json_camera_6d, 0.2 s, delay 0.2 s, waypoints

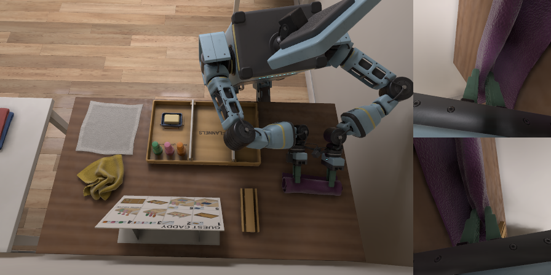R 393 185 1135, -1 100 1, 1 1 -100, 11. L 536 199 1127, -2 99 16, 1 -16 99, 13. Base. Camera 1157, 1 -39 -92
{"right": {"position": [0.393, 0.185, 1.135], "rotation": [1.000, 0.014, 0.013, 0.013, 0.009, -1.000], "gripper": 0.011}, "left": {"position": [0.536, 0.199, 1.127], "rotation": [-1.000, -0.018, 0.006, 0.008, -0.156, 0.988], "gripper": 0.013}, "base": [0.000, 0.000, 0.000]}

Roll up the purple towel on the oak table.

{"right": {"position": [0.393, 0.172, 1.148], "rotation": [1.000, 0.021, 0.014, 0.014, -0.004, -1.000], "gripper": 0.007}, "left": {"position": [0.541, 0.186, 1.139], "rotation": [-1.000, -0.007, 0.006, 0.007, -0.167, 0.986], "gripper": 0.008}, "base": [0.000, 0.000, 0.000]}
